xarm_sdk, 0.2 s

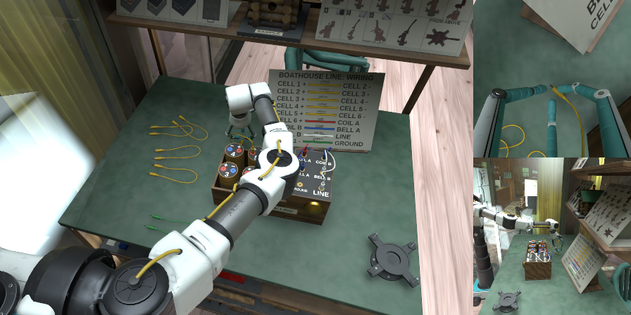R 774 -222 55, 33 3 -94, -94 -8 -33, 22, tips 0 -18 200, 15 8 200, -15 9 200. Base. Camera -65 -389 992, 60 14 -78, 19 -98 -3
arm.set_servo_cartesian([774.0, -221.8, 55.2, -160.8, -0.2, -85.0])
arm.set_gripper_position(109)
arm.move_thumb(0.0, -17.9, 199.9)
arm.move_index(15.3, 8.5, 199.7)
arm.move_middle(-15.1, 8.7, 199.7)
base.move(0.0, 0.0, 0.0)

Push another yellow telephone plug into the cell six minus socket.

arm.set_servo_cartesian([773.5, -222.2, 47.4, -160.7, -0.2, -84.9])
arm.move_thumb(0.0, -18.1, 199.3)
arm.move_index(15.5, 8.6, 199.8)
arm.move_middle(-15.5, 8.8, 199.9)
base.move(0.0, 0.1, 0.0)
